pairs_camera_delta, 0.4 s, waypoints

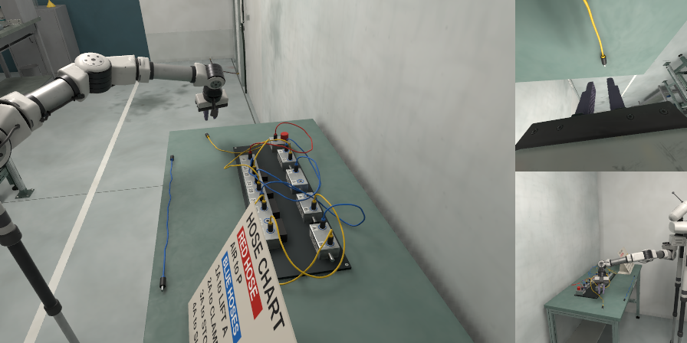R -184 -216 1320, -18 45 88, -92 24 -31, 22. Base. Camera 648, -2 -84 -55

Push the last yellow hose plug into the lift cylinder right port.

position x=-16 y=+18 z=+41 rotation rx=+2.6 ry=+2.3 rz=+2.7 | base forward=+0 left=+0 turn_left=+0.0
